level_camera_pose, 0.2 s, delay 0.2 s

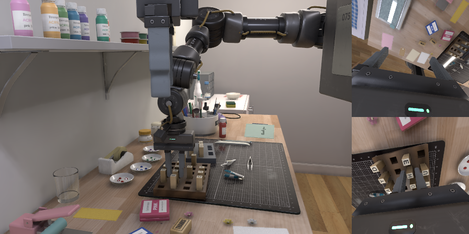R -8 335 778, 1 100 -1, -98 1 18, 24. L -17 35 378, 0 100 0, 2 0 100, 110. Base. Camera 1106, 0 22 98, 100 2 0
R498584445501600499402501518024 L496509344500600500502500600110 B500500500

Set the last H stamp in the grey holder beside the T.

R498585444500600499402500518010
